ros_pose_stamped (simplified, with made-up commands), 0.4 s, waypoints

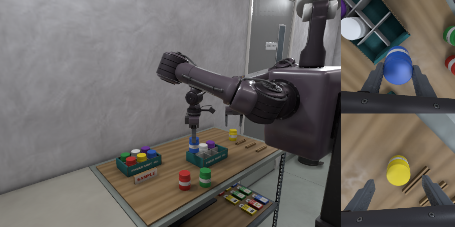R 594 -308 120, -1 1 -100, -66 -75 0, 80. L 479 136 166, 0 0 -100, -75 66 0, 46. Base. Camera -253 769 553, 80 -54 -26, -57 -82 -2
right_pose: {position: {x: 0.5938, y: -0.3080, z: 0.1196}, orientation: {x: -0.935, y: 0.355, z: 0.005, w: 0.001}}
right_gripper: {position: 0.0798}
left_pose: {position: {x: 0.4792, y: 0.1357, z: 0.1662}, orientation: {x: 0.410, y: -0.912, z: -0.002, w: 0.000}}
left_gripper: {position: 0.0464}
base: {forward: 0.0000, left: 0.0000, turn_left: 0.000}

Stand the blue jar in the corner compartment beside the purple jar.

right_pose: {position: {x: 0.5938, y: -0.3085, z: 0.1199}, orientation: {x: -0.935, y: 0.355, z: 0.004, w: 0.000}}
left_pose: {position: {x: 0.4710, y: -0.0260, z: 0.1642}, orientation: {x: 0.414, y: -0.910, z: -0.003, w: 0.001}}
left_gripper: {position: 0.0405}
base: {forward: 0.0000, left: -0.0001, turn_left: 0.000}
